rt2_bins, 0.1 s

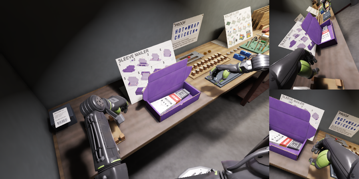R 430 -250 942, 16 34 -93, 99 -5 16, 22, tips 15 28 124, 21 65 125, 4 65 126, -13 66 121, -27 68 109. L 517 310 951, 10 -8 -99, -43 89 -12, 18, tips 15 -30 124, 21 -64 125, 4 -64 125, -12 -64 122, -28 -66 109. Base. Camera 116 441 1495, 64 -34 -69, -52 -85 -7

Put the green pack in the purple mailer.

0 128 128 128 128 128 128 196 128 128 128 128 128 128 128 128 128 128 128 128 128 128 128 132 149 125 132 121 113 205 128 128 128 128 128 128 128 128 128 128 128 128 128 128 128 128 128 128
